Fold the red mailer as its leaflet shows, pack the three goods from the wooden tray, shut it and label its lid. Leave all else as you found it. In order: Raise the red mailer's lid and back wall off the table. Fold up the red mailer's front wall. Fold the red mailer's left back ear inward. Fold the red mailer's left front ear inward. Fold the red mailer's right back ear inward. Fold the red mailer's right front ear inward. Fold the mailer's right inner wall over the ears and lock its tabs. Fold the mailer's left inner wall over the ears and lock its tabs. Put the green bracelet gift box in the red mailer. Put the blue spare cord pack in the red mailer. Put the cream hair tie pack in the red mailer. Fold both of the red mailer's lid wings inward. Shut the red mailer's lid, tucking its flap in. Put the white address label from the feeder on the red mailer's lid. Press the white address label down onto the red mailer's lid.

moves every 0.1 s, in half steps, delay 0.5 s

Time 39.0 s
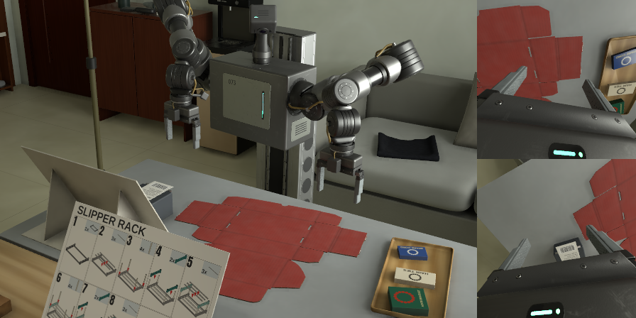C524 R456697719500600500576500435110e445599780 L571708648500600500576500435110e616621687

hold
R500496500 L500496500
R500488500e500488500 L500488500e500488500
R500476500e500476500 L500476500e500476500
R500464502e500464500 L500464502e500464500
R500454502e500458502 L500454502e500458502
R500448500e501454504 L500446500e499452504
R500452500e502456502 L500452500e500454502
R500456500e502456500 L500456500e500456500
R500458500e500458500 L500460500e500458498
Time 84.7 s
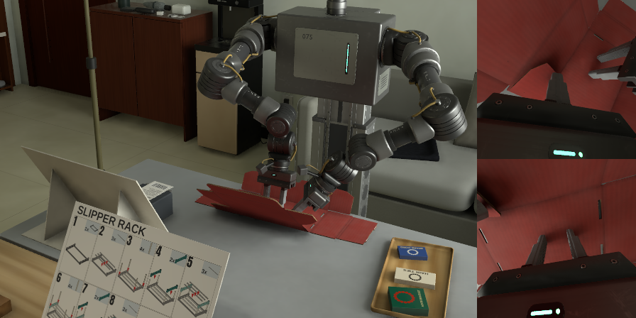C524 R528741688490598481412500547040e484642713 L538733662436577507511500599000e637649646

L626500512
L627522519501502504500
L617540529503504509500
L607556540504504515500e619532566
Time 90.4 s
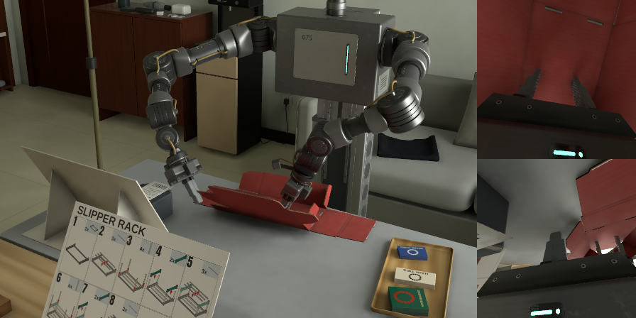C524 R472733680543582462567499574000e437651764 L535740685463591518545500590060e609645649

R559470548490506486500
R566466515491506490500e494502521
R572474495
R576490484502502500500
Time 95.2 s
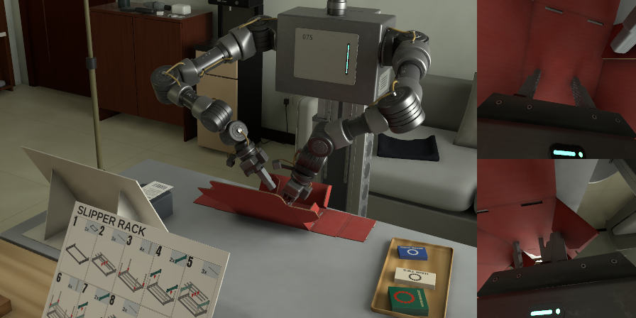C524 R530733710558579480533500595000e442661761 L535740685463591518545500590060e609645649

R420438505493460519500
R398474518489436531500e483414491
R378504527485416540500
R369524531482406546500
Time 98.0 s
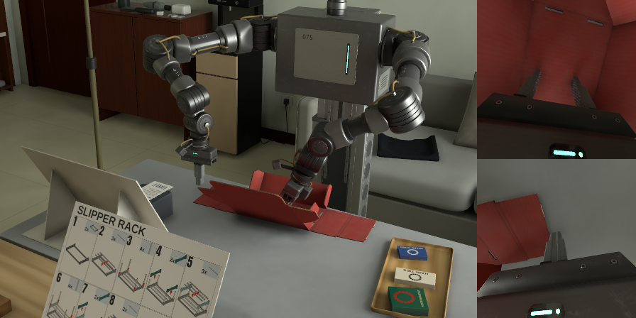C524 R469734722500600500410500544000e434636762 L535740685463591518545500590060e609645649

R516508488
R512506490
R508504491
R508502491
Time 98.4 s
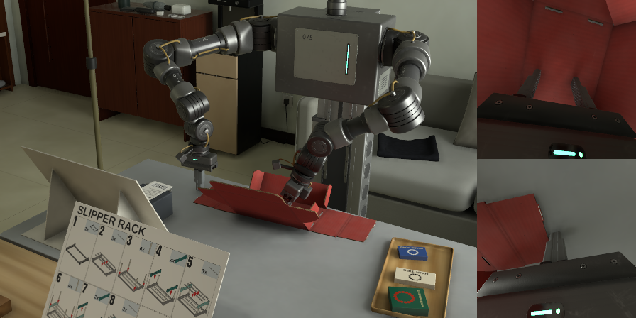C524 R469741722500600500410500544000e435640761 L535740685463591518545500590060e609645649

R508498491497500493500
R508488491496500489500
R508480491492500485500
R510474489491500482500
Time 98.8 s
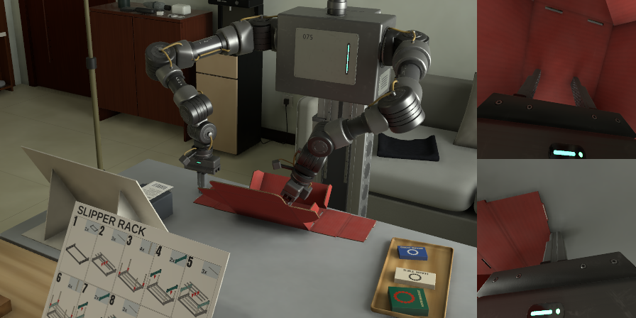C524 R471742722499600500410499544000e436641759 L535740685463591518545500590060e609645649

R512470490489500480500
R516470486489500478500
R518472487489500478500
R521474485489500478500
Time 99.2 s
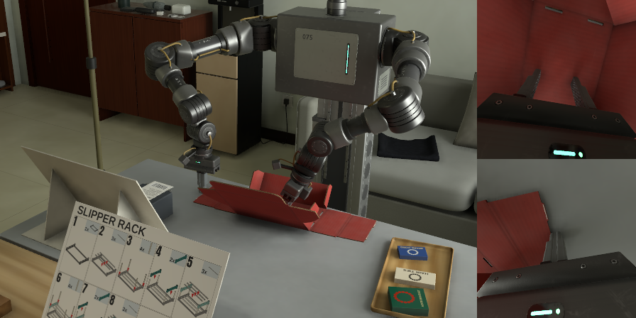C524 R472741721501600499410501544000e436641760 L535740685463591518545500590060e609645649

R519482485491498482500
R503512492502498502500
R485544504512500524500
R477558506517500533500e525514431
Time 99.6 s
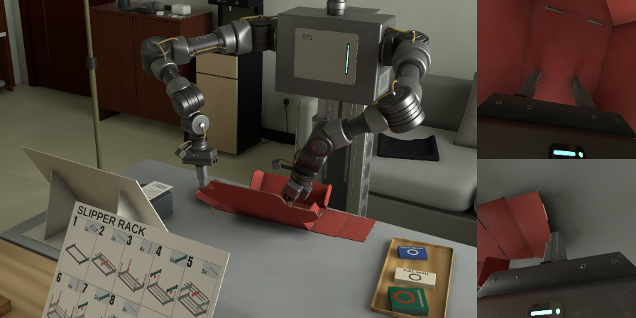C524 R473735721515599493412516544000e431638771 L535740685463591518545500590060e609645649

R481554505516500529500
R494534497509500518500
R505512493503500505500
R508490489492500489500
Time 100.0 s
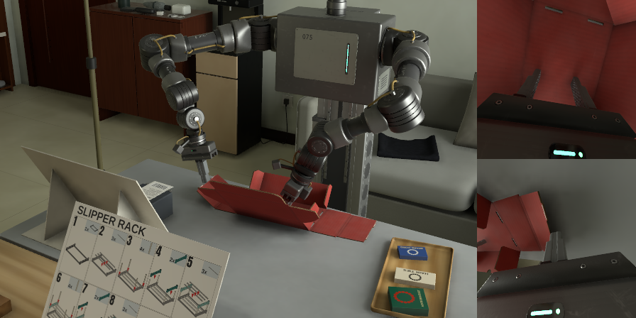C524 R474733720517598491412519543000e432638769 L535740685464591518545500590060e609645649

R506478487478500474500
R507470481460504461500
R510468477445508453500
R514468474436512445500
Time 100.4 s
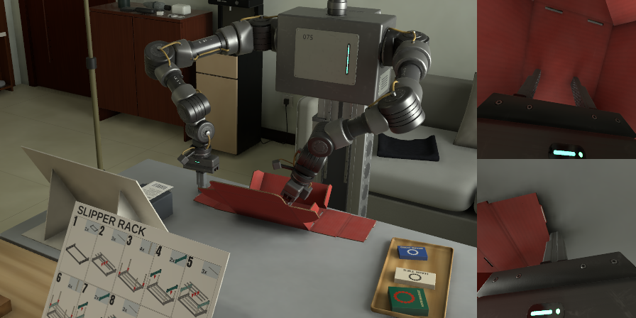C524 R471742721500600500410501545000e436641760 L535740685463591518545500590060e609645649

R523470473436516443500
R537464472442520448500e505532604
R551456472449520455512
R555448471458520461500
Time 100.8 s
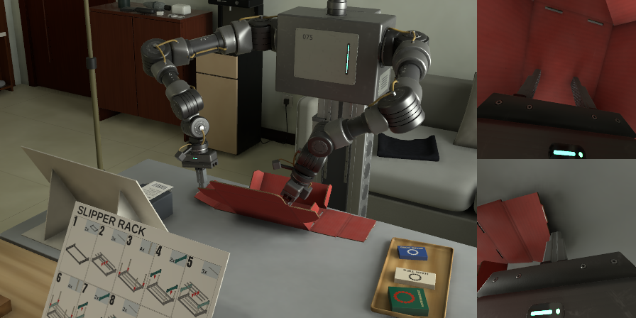C524 R473738720515598486412520544000e431641773 L535740685463591518544500590060e609645649

R557446471465520466520
R571448463473516469500
R575454460480512474505
R578466458485508479500
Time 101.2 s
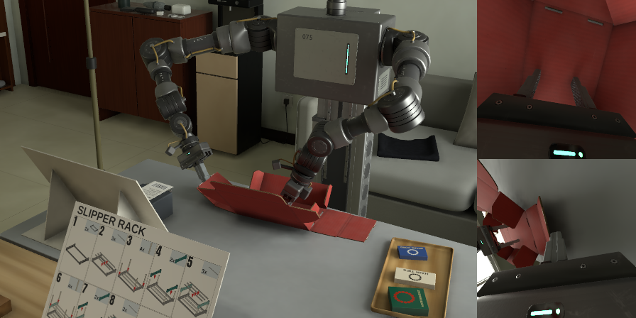C524 R478732716544572446433566534000e428647802 L535740685464591518544500590060e609645649

R571480461490504484500e513542458
R553492472495502491500
R523500485498500498505
R470510511503500507500
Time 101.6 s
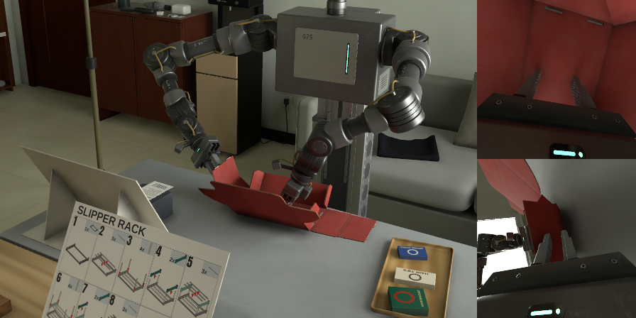C524 R491720709549542424457588521025e431656807 L535740684463591518544500590060e609645649

R424520534506500513510
R397534546509500518500
R399542546510500516510 L500520500499500496540
R410544540508502513500 L513484496494500489540e482468499
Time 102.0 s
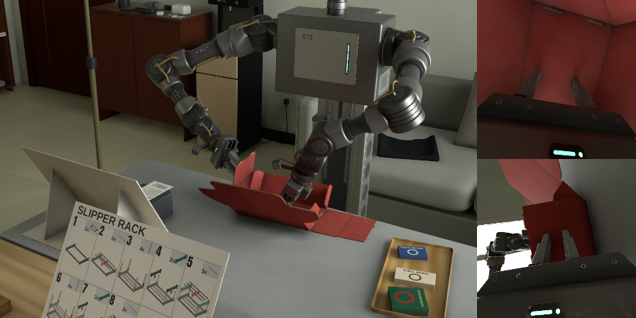C524 R504715703550533420466593517025e433662801 L535740684463591518544500590060e609645649

R426540533504502511500 L530444489489500480540e474424496
R458524520 L545410487488500476531
R486508510 L564406492484500473500
L580414497482500475500
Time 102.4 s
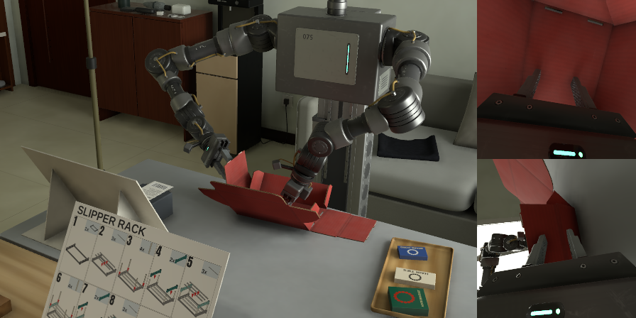C524 R490720710546541421458588520047e431654810 L535740684463591518544500590060e608645649

L587428498482500475500
L589456490487500480500
L580484483492500487500
L559500483495500493500
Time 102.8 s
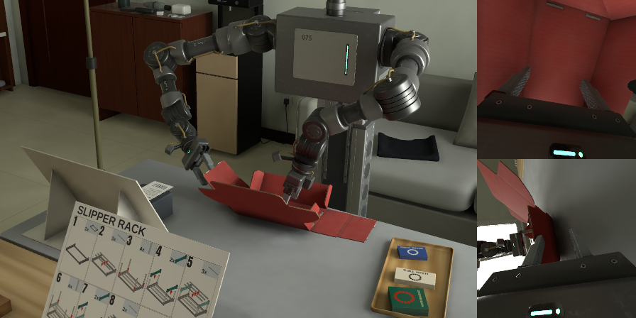C524 R477726716543545422453585523050e431652815 L540731683474596513544500590106e605633648

L536502488
L515502494
hold
L500500502
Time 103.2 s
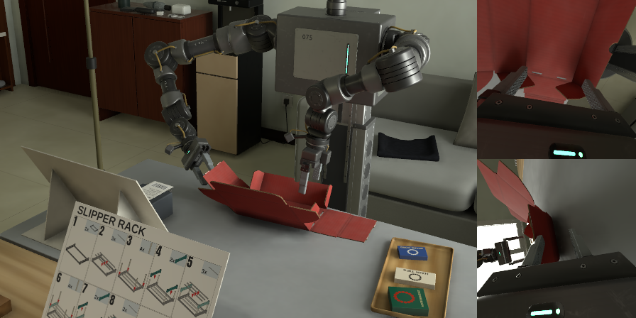C524 R477726716543545422453585523050e431652815 L558716681491600501544504590108e608616648

R500500500
hold
hold
hold
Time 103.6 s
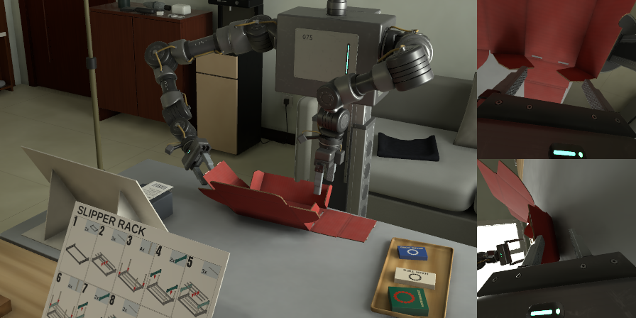C524 R477726716543545422453585523050e431652814 L565716679492600499544504589108e611616647

R500498502
hold
hold
hold
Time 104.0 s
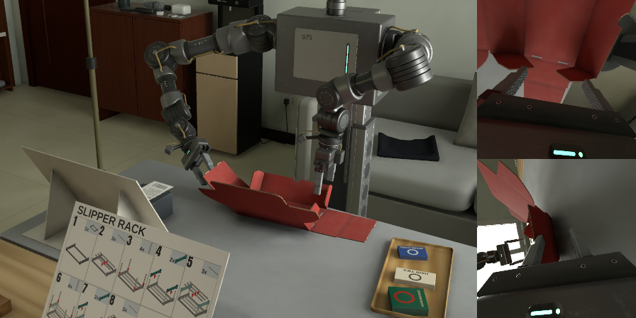C524 R477726716543545422453585523050e431652814 L565716679493600499545504589108e611616647

L505500497
L507502495498498500500
L507510495491496503500
L503518496487498506500e481508505
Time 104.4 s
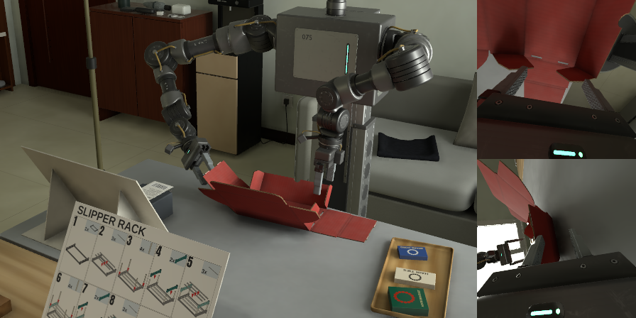C524 R477726716543545422453585523050e431652815 L565716679493600499545504589108e611616647

L492516485487498506500
R507500497500500500508 L482510473489496506500
R536492478495500491500 L480510462489494504500
R568482454491500480514 L480514460487494506500
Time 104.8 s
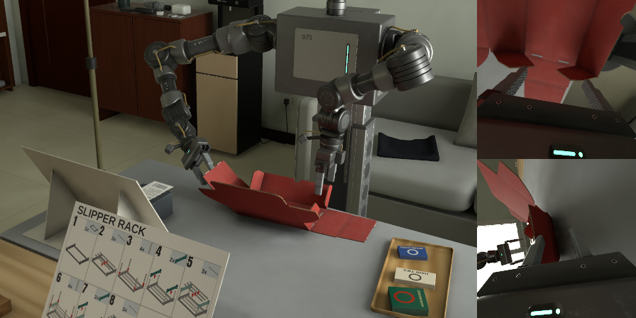C524 R477726716543545422453585523050e431652815 L566717679492600497543506590108e611616647

R587478441488498474500e509548445 L482520463487496506500
R588480443488498474500e512550439 L485524469489496506500
R577482452491498480500 L491520482491498505500
R561486461494500487500 L499516496496498501500
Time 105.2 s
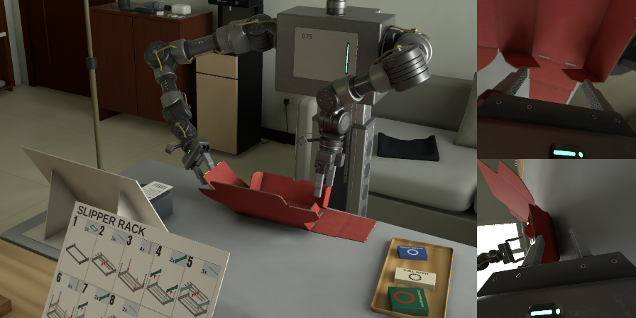C524 R478726716543545422453585523055e431652814 L564718675489599490541514590108e609616647

R550488468495500491500 L502514500505500497500
R543492473499500496500 L502516502513500494478
R532496479507500509500 L503516509
R525498484513500522500 L507516517502502500460
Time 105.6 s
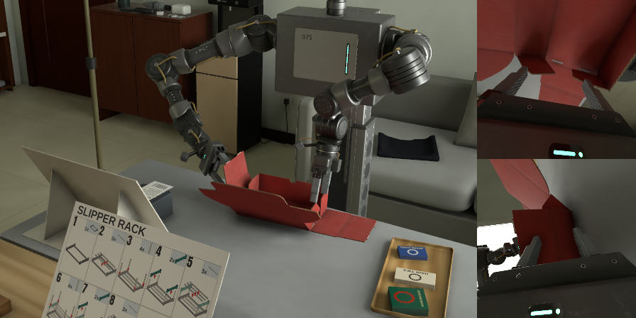C524 R497721704551529419469594515064e434663802 L560721668486597483538522590107e608618647

R518502489515500531500 L512522526502506500470
R514506490517500535503 L512526526509506497468
R510508489519498535500 L509528522517506493500
R510506487519498535500 L507528517524506488489
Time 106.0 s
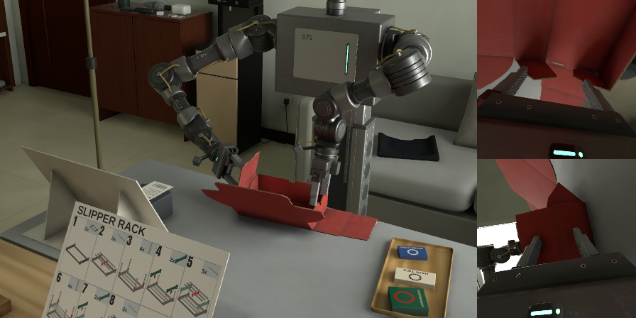C524 R505720698552527419473595514064e436667797 L560721668489599489539515591102e609619647

R510508489519500535500e499472433 L508532515531506485500
R508508489517500533500e504474428 L506530511533504485500
R506506491513500522500 L505530507526502490500
hold
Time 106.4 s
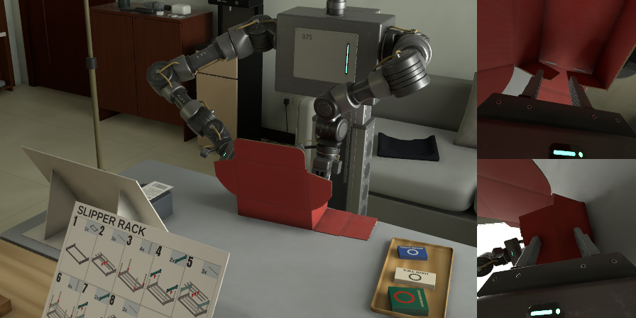C524 R509720696543548423450583524067e435663789 L562723673490599491542513590046e609621647

L504528501
R498504498
hold
L503530496489502504490
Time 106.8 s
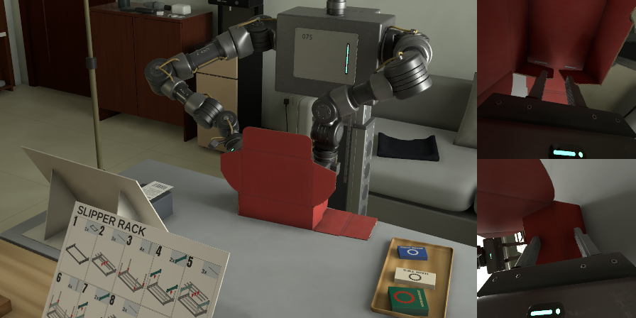C524 R510721695531563429435569532067e435660779 L563724675498600508544494590036e610622647

L501534492465504517500
L500536490456506523500e479520505
L498522498473504518500
hold
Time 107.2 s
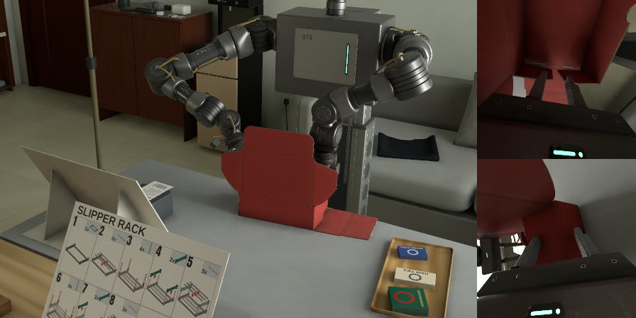C524 R510721695530564429434567533067e435659776 L563724676499599511544491589036e611622647

hold
hold
hold
L502526500527514482488
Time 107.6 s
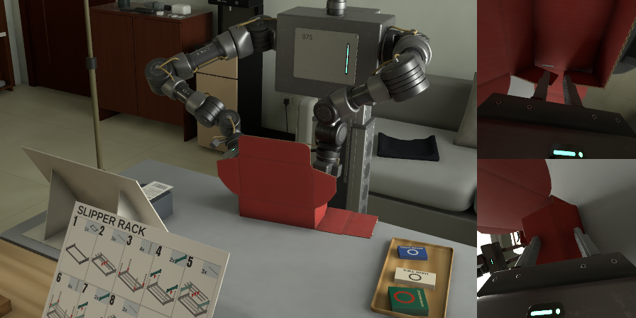C524 R510720695530564429434567533067e435658777 L563726675488599489546516587026e608623647

L503528505554524466500
L504524503545518473500
L501520496518508491500
hold
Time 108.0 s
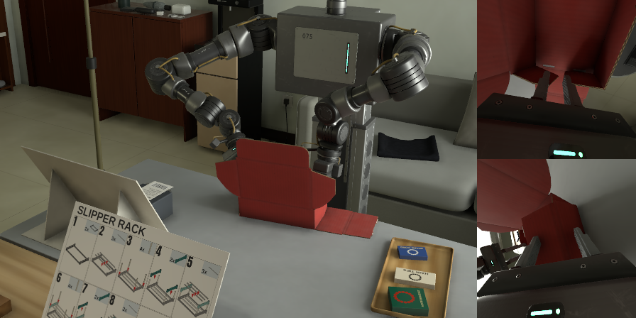C524 R510721695530564429434567533067e435658777 L563726675488599489546516587026e608623647

hold
hold
L504496503493490505513
L505478507487480506540
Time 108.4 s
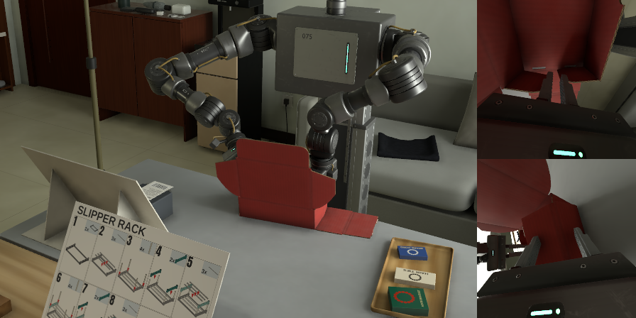C524 R510721695530564430434567533067e435658777 L563727676505598517556483581015e607624647

L506462511484474510500
R500502498500500502500 L509454510484472510540
L510458504487476508536
R500502500 L511466498489482504500
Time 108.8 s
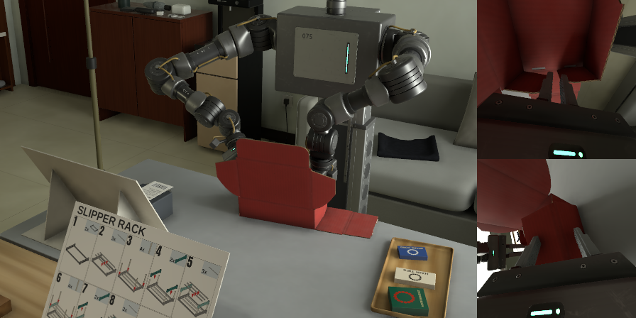C524 R510721695530564429434567533067e435658777 L563727676505599516556484581015e607624647

L509480495
L503490496
hold
L500500500
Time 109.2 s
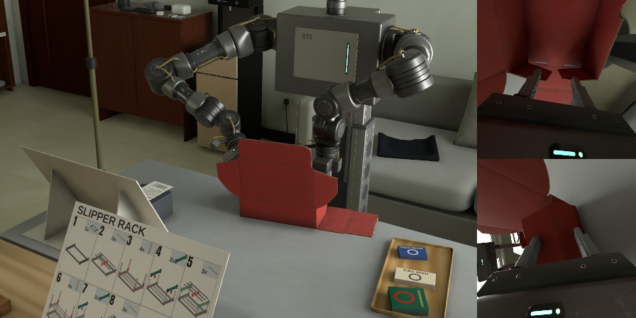C524 R510721695530564429434567533067e435658777 L564720678496600506541496591066e611620646

hold
hold
L502518498493494503494
L505532495489490504500
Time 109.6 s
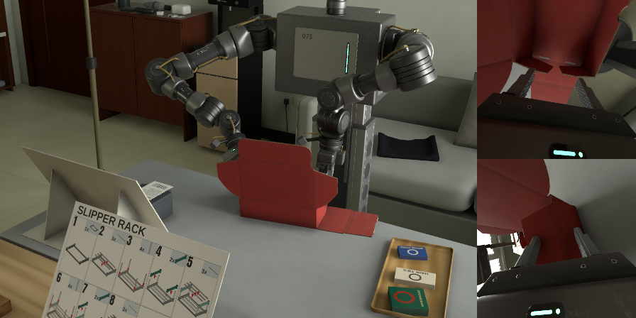C524 R510721695530564429433567533067e435658777 L566716677495600502535500594080e613616646

L505534497491492503500
L502526498496496501494
L500522502e494510501
L500518502500500500488e494512501
L499522506502502498500e494520501
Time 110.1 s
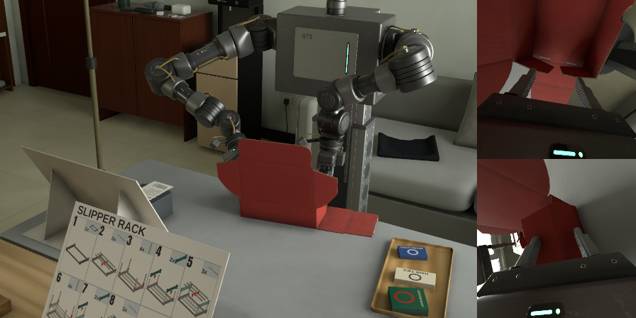C524 R510721695530564429434567533067e435658777 L566718677494600499533503594074e613617646

L497524506504502499490e498522500
L497528508509504497500e498524500
L497526506511504498500e500516500
Le504518499
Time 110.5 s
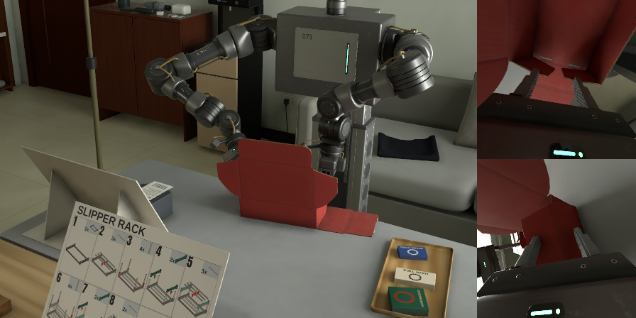C524 R510721695530564429434567533067e435659777 L566722677493600496530506595060e611620646

hold
hold
hold
R501502492502494500500
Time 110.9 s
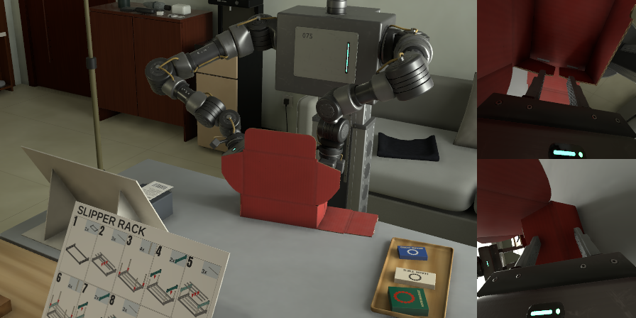C524 R510721695530564429433567533067e435658777 L566724678494600499532503595043e611622646

R504504487502490502497
R507508483508490513500
R509514483514490529500
R509516483514492537500
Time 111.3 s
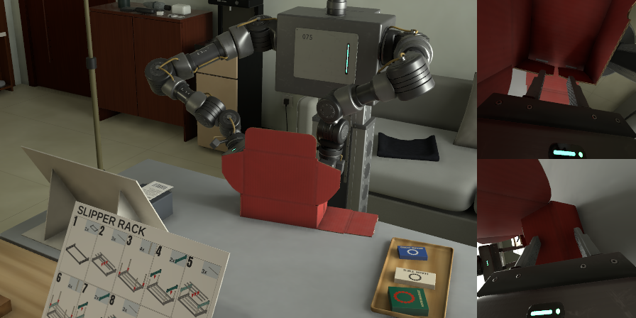C524 R510721695530564429433567533067e435659777 L566724678494600501533501594042e612622646

R507518483514492537497
R504522487516494537500
R500526488516496539496
R500530488514496539500
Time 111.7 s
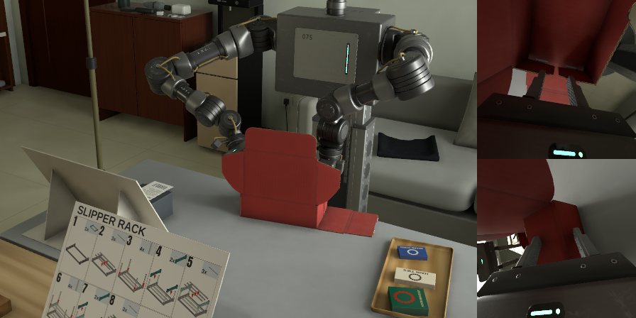C524 R511722693530568433428562530064e435657773 L566724678494600501533501594042e612622646

R500536488514498539490e583474386
R495538493514500537500e586480396
R497538493511500532487e585494416
R491536494508500524500
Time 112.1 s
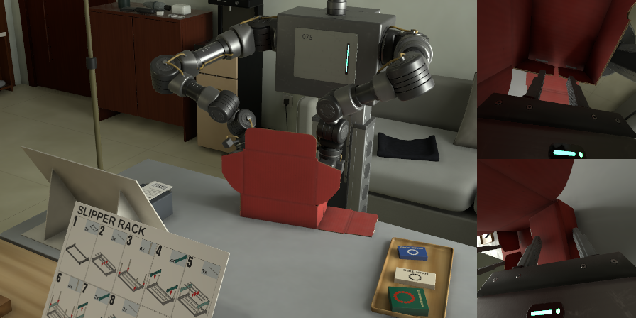C524 R513725691515580442413538531058e441650754 L566724678494600501533501594043e612622646

R495528493506498515490
R486520498505500509490
R484512501503500505490
R482510501503500505490
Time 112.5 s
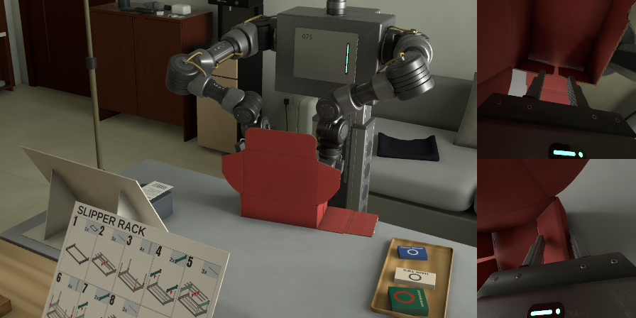C524 R511731691492586450406511532042e457644732 L565724678494600501533501594043e611622646

R484510501503500507490
R484510501505500509490
R486512500506500511490
R484514501508500515490e537492472
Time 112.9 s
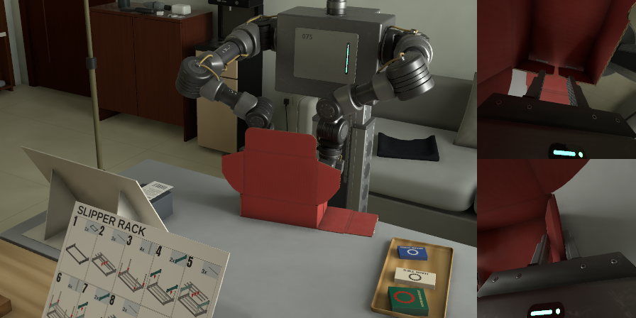C524 R509734691483586453405499532026e466645724 L565724678494600501533501594043e611622646

R484514501509500520490e551488462
R481518503510500524491e566486454
R484518501512502526493e575490451
R488516500509502520494e554498466
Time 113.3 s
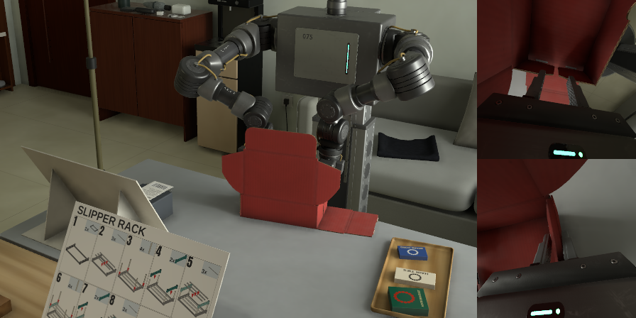C524 R509734691483586453405499532019e465644725 L565724678493600501533501594043e612622646

R490516498506502513493e534504479
R490516498505500509493
R490516498507502509493
hold
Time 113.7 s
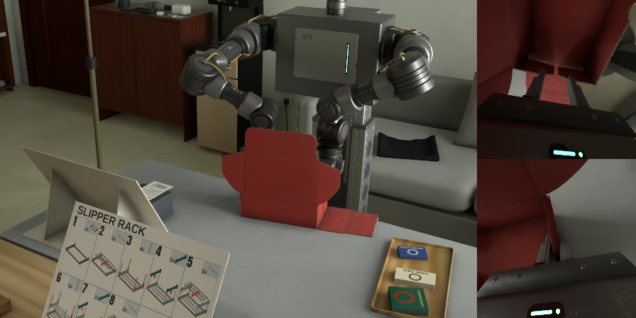C524 R507734692476586454406490532013e470642721 L565724678494600501533501594043e612622646

hold
hold
hold
R490514498506500511500
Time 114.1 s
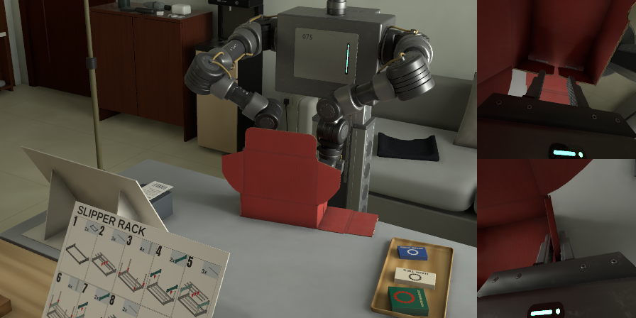C524 R507734692474585455406488531014e474640718 L565724678494600501533501594043e612622646

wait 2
R490520498506502511510
R490524498506502511505e533504481
R490528498e540500478
R495520495e533496481
